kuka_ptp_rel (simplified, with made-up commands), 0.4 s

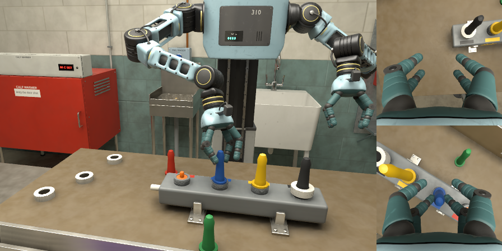R joints 67 34 -91 90 -128 54 -48, 565 -88 171, 42 19 -89, 42 -91 0, 45, tips 19 -30 131, 19 31 131, -19 16 133, -19 -16 133. L joints 17 53 -25 123 -137 85 -63, 480 260 251, 42 -4 -90, -22 -97 -6, 60, tips 19 38 131, 19 -38 131, -19 -38 131, -19 38 131. Torso joints 913. Base. Camera 1263 -133 493, -95 -7 -32, -7 100 0

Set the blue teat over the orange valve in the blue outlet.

R: PTP_REL {A1 -0.20, A2 -0.31, A3 0.16, A4 0.37, A5 -1.89, A6 1.07, A7 3.33}
R: GRIP(49.7)
R: SET_thumb({thumb_x 0.0, thumb_y -3.7, thumb_z 0.0})
R: SET_index({index_x 0.0, index_y 3.8, index_z 0.0})
R: SET_middle({middle_x 0.0, middle_y 11.2, middle_z 2.0})
R: SET_ring({ring_x 0.0, ring_y -12.0, ring_z 2.9})
L: GRIP(60.0)
